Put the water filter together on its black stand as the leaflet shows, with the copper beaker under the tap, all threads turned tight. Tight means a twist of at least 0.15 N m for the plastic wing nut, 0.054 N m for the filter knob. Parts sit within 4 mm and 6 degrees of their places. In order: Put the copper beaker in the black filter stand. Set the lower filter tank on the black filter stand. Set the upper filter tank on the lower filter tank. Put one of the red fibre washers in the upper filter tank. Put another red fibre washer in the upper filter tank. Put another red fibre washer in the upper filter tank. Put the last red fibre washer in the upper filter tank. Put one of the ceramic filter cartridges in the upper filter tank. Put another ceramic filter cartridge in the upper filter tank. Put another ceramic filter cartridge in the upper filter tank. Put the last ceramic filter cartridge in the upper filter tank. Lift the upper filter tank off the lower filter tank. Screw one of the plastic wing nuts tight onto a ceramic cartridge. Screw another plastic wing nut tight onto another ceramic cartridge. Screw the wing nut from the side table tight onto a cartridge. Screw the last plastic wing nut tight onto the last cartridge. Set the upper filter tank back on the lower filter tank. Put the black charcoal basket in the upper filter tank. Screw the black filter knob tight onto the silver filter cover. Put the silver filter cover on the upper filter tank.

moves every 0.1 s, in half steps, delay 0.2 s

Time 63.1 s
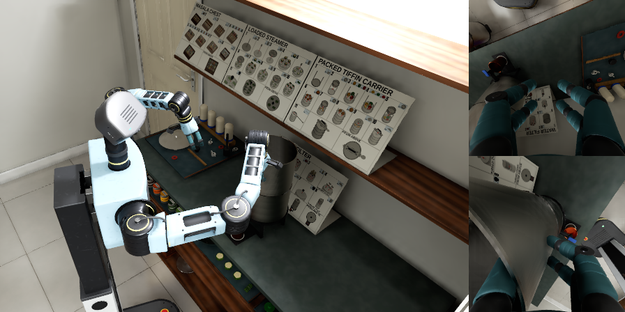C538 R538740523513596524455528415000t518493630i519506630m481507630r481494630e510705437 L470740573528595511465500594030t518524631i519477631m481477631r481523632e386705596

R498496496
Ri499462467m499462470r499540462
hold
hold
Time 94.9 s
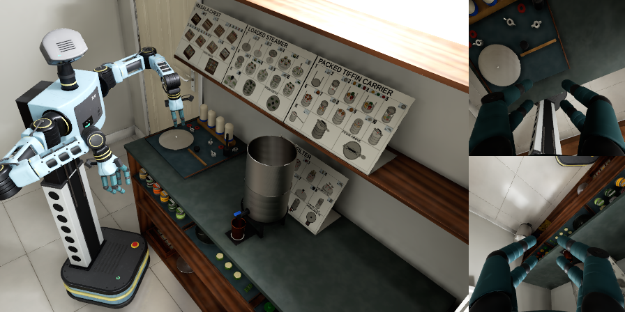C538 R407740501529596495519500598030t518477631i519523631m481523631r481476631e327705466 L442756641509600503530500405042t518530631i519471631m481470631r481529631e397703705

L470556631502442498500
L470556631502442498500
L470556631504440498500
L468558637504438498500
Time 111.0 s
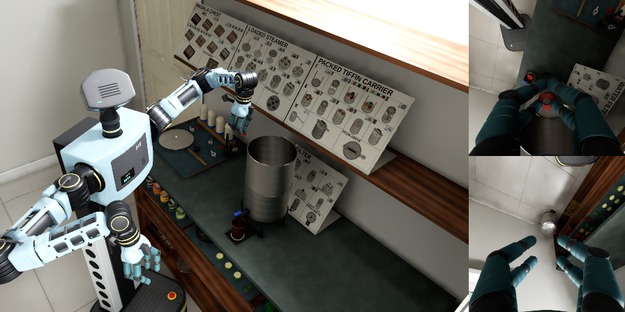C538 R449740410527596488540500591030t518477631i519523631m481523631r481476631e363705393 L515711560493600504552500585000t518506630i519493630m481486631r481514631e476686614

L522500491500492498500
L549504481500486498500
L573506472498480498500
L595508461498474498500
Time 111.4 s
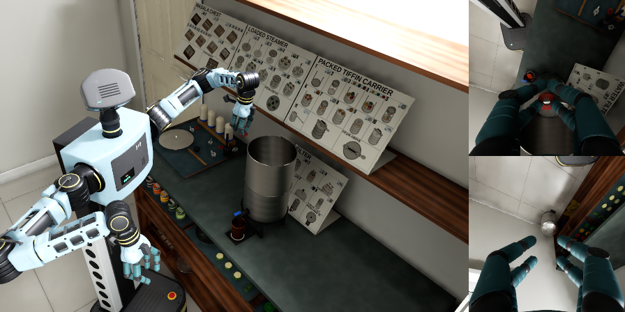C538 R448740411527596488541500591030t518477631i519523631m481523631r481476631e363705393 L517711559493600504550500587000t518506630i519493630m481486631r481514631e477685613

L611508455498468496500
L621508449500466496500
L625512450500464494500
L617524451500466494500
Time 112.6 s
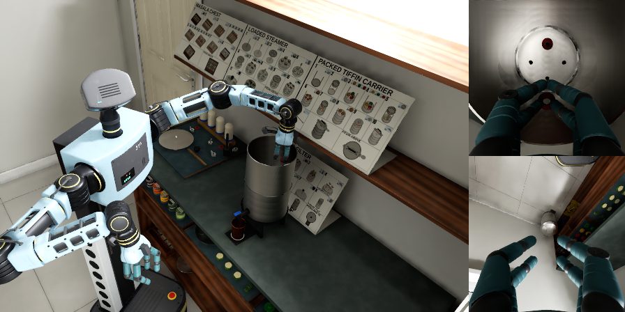C538 R448740410527596488541500591030t518477631i519523631m481523631r481476631e363705393 L558733543495600501514500599000t518506630i519493630m481486631r481514631e495685582

L498602502
L496574502
L496550502
L496524502
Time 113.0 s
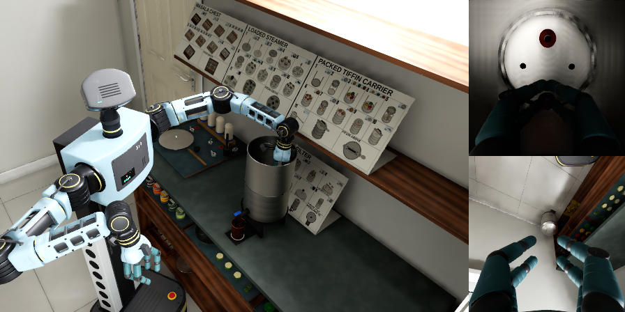C538 R449740410527596488540500591030t518477631i519523631m481523631r481476631e363705393 L558752543496600501513500599000t518506630i519493630m481486631r481514631e496692585

Li500504499
hold
hold
L498504502
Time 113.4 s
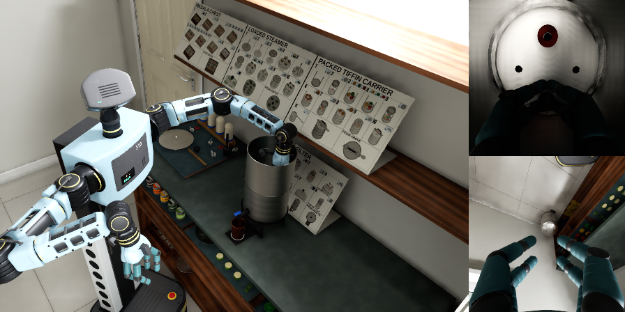C538 R448740410527596488540500591030t518477631i519523631m481523631r481476631e363705393 L558757543496600501513500599000t518506630i519493630m481486631r481514631e497694586

L498512502
L496520502
L496522502
L496518502
L498512502
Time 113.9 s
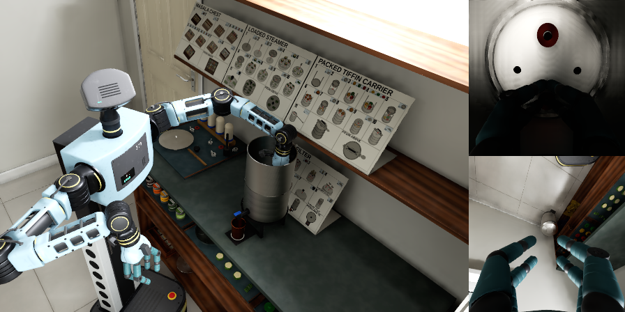C538 R448740410527596488540500591030t518477631i519523631m481523631r481476631e363705393 L558759543496600501513500599000t518506630i519493630m481486631r481514631e497695586

L498506502
hold
hold
hold
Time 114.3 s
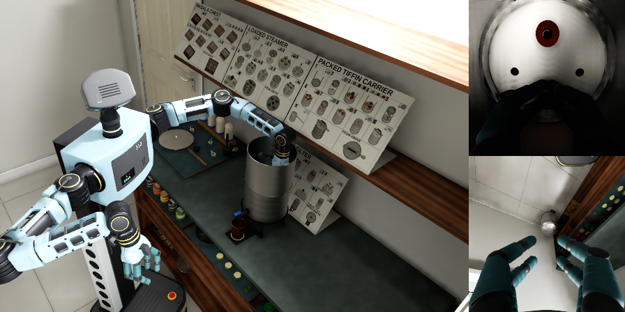C538 R448740410527596488540500591030t518477631i519523631m481523631r481476631e363705393 L558761543496600501513500599000t518506630i519493630m481486631r481514631e497696586

Lt500500499i500502499m500504499r500496499
Lt500506500i500495500m500500499r500500499
Lt500512501i500489501m500496500r500504500
Lt500512501i500487501m500495500r500505500
hold
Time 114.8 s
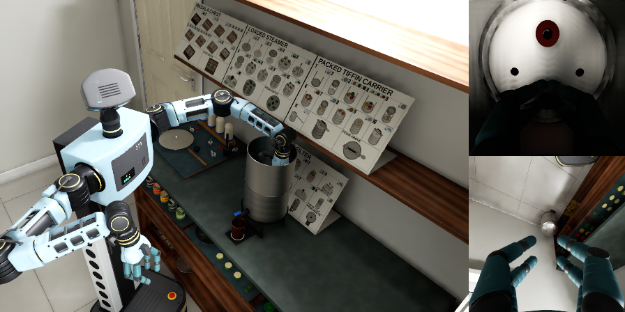C538 R448740410527596488541500591030t518477631i519523631m481523631r481476631e363705393 L558762543496600501513500599001t518509630i519492630m481486631r481514631e497696586

hold
hold
hold
Lt500499500i500501500
Li500501500
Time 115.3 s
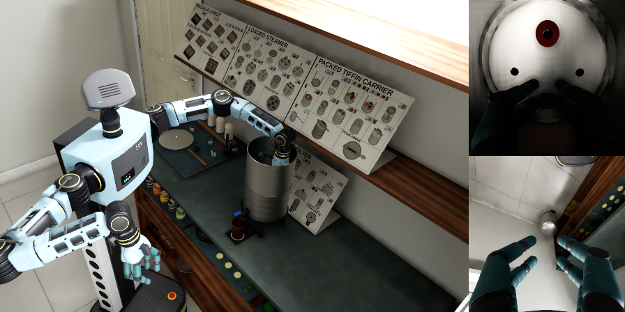C538 R448740410527596488540500591030t518477631i519523631m481523631r481476631e363705393 L558762543496600501513500599022t518519631i519481631m481481631r481519631e497696586

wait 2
L498492502t500511500i500490500m500489500r500511500
L498482502
L498462502t500509500m500491500
L498440500
L496414500
L496394500e492458488
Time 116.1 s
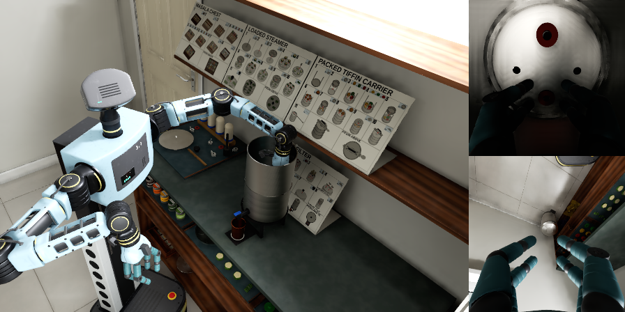C538 R448740410527596488540500591030t518477631i519523631m481523631r481476631e363705393 L558758543496600501513500599041t518529631i519472631m481471631r481529631e497695586

L496376502
L498364502
L496362504
L488370506
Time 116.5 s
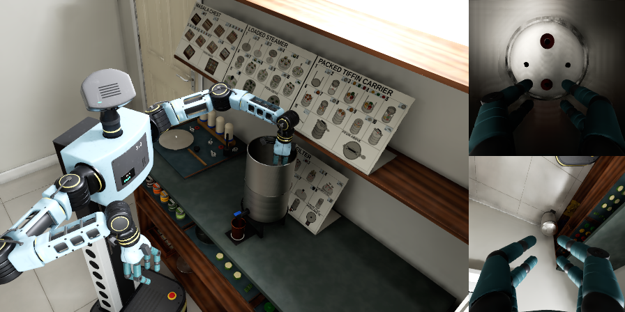C538 R448740410527596488540500591030t518477631i519523631m481523631r481476631e363705393 L558740543496600500513500599042t518530631i519471631m481471631r481530631e495689585

L470390517
L449412531500498500500
L425440546500496500500
L408466557500496500500
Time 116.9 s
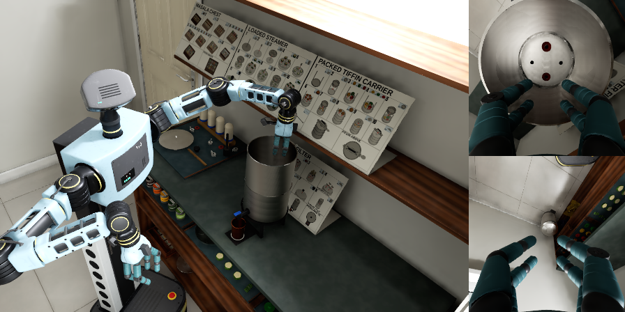C538 R448740410527596488540500591030t518477631i519523631m481523631r481476631e363705393 L555719544496600500513500599042t518530631i519471631m481471631r481530631e493681583

L400484561500496502500
L406494557500496502500e453516591
L425498544500496502500e464514567
L449502529
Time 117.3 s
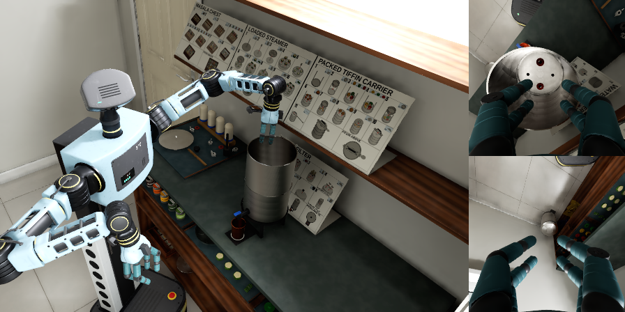C538 R448740411527596488540500591030t518477631i519523631m481523631r481476631e363705393 L541713553497600500511500599042t518530631i519471631m481471631r481530631e487680598

L472502515
hold
hold
hold
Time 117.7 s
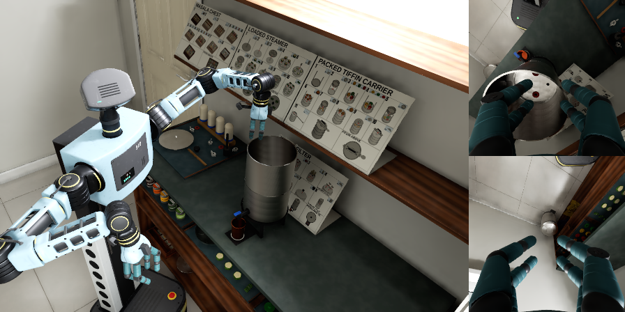C538 R448740410527596488540500591030t518477631i519523631m481523631r481476631e363705393 L533713558497600500510500600042t518530631i519471631m481471631r481530631e481682607

hold
B497501500
B489505500
B477511500
B465517500
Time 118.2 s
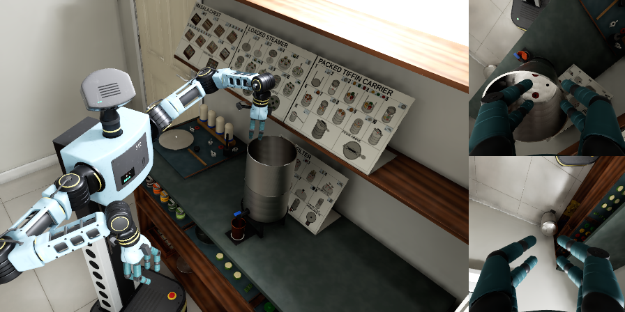C538 R448740410527596488540500591030t518477631i519523631m481523631r481476631e363705393 L532713558496600500510500600042t518530631i519471631m481471631r481530631e481682608

B455522500
B447526499
B442528499
B440529499
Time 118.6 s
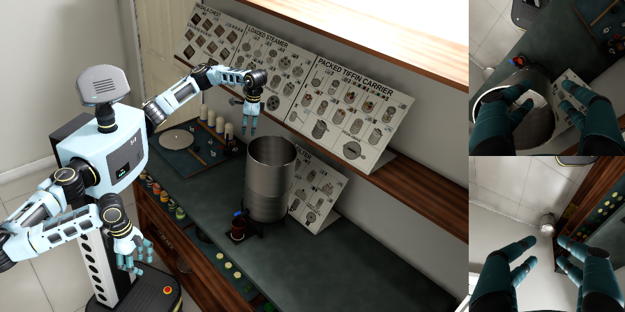C538 R439740421527596489541500591030t518477631i519523631m481523631r481476631e353705405 L523713569496600501510500600042t518530631i519471631m481471631r481530631e471682619

B441528500
B445527500
B451524500
B459520499
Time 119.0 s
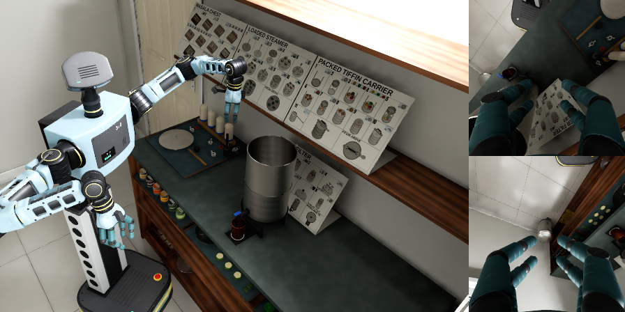C538 R421740442527596488541500591030t518477631i519523631m481523631r481476631e336705425 L505713590496600500510500600042t518530631i519471631m481471631r481530631e454682639

B469515500
B481509500
hold
L504500490
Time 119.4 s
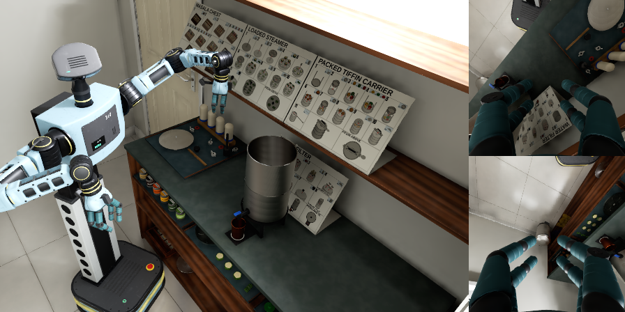C538 R408739458527596488541500591030t518477631i519523631m481523631r481476631e323705440 L492713606496600500510501599042t518530631i519471631m481471631r481530631e442682654

hold
hold
hold
hold
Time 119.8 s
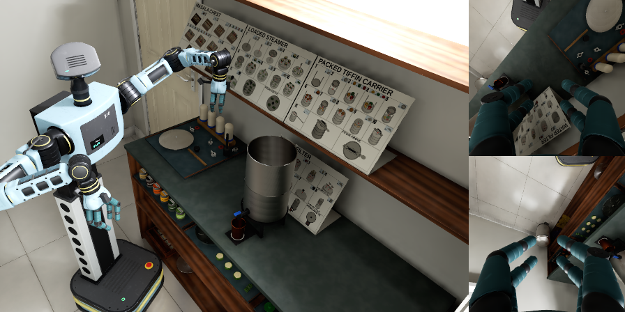C538 R408740458527596488541500591030t518477631i519523631m481523631r481476631e322705441 L492713605496600500510500599042t518530631i519471631m481471631r481530631e441682655

hold
hold
hold
hold
